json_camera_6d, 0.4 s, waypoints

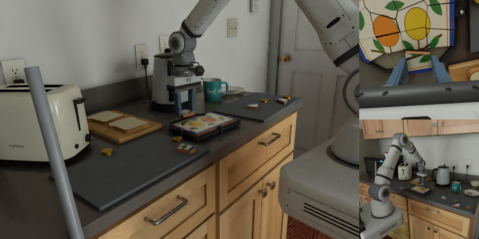R 19 -32 1016, 4 95 31, -79 22 -57, 44. Base. Camera 351, -4 -95 -32
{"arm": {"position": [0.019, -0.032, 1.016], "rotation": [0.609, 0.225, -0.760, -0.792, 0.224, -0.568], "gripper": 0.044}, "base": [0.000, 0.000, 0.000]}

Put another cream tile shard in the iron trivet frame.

{"arm": {"position": [0.023, -0.031, 1.023], "rotation": [0.582, 0.241, -0.777, -0.813, 0.215, -0.541], "gripper": 0.038}, "base": [0.000, 0.000, 0.000]}
